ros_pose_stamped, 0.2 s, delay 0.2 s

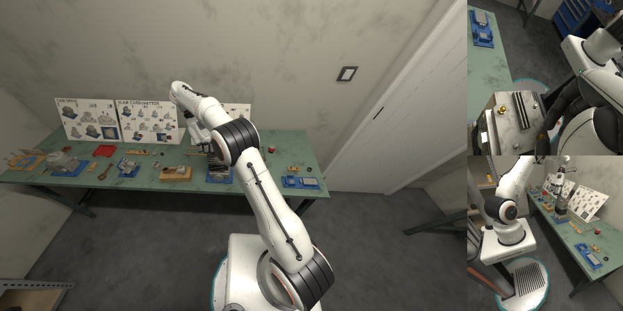R 554 311 1044, 2 3 -100, -69 -72 -3, 4, tips 24 48 155, 25 86 156, 9 60 100, -14 58 87, -31 56 79. Base. Head 3 49. Camera 20 163 1634, 65 3 -76, 5 -100 0
pose: {position: {x: 0.5540, y: 0.3112, z: 1.0436}, orientation: {x: -0.928, y: 0.372, z: -0.001, w: 0.017}}
gripper: {position: 0.0038}
thumb: {thumb_x: 0.0242, thumb_y: 0.0479, thumb_z: 0.1546}
index: {index_x: 0.0252, index_y: 0.0856, index_z: 0.1564}
middle: {middle_x: 0.0090, middle_y: 0.0605, middle_z: 0.1002}
ring: {ring_x: -0.0144, ring_y: 0.0578, ring_z: 0.0870}
little: {little_x: -0.0307, little_y: 0.0563, little_z: 0.0788}
base: {forward: 0.0000, left: 0.0000, turn_left: 0.000}
head: {pan: 0.053, tilt: 0.863}

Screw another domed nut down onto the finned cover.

pose: {position: {x: 0.5522, y: 0.3054, z: 1.0435}, orientation: {x: -0.994, y: -0.034, z: -0.004, w: -0.104}}
gripper: {position: 0.0048}
thumb: {thumb_x: 0.0243, thumb_y: 0.0477, thumb_z: 0.1547}
index: {index_x: 0.0250, index_y: 0.0853, index_z: 0.1562}
middle: {middle_x: 0.0090, middle_y: 0.0617, middle_z: 0.1041}
ring: {ring_x: -0.0143, ring_y: 0.0577, ring_z: 0.0913}
little: {little_x: -0.0307, little_y: 0.0567, little_z: 0.0824}
base: {forward: -0.0001, left: -0.0001, turn_left: 0.000}
